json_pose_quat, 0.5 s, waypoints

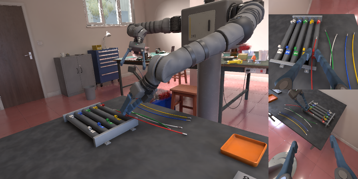R 512 -178 191, 58 37 -73, 73 -64 25, 124. L 751 86 56, 25 -64 -73, -97 -14 -21, 11. Camera 1086 655 339, -54 -79 -28, -81 58 -9
{"right": {"position": [0.512, -0.178, 0.191], "rotation": [0.037, -0.829, -0.422, -0.366], "gripper": 0.124}, "left": {"position": [0.751, 0.086, 0.056], "rotation": [0.158, 0.677, -0.636, 0.334], "gripper": 0.011}}

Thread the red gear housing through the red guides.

{"left": {"position": [0.756, 0.065, 0.060], "rotation": [0.186, 0.683, -0.626, 0.329], "gripper": 0.018}}
